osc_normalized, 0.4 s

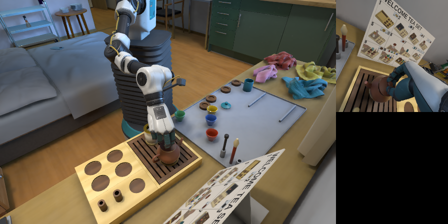R 432 -759 134, 2 0 -100, 59 -81 1, 7, tips 15 35 124, 24 58 126, 6 57 125, -10 43 56, -22 42 51. Base. Camera 597 -1175 631, -27 72 -63, 95 32 -4

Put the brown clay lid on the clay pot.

[-0.001, 0.001, -0.013, 0.000, 0.000, 0.000, 1.00, 0.000, 0.000, 0.000, -0.006, -0.009, -0.003, 0.000, 0.000, 0.000, 0.000, 0.000, 0.000, 0.000, 0.000, 0.000, 0.000, 0.000, 0.000]
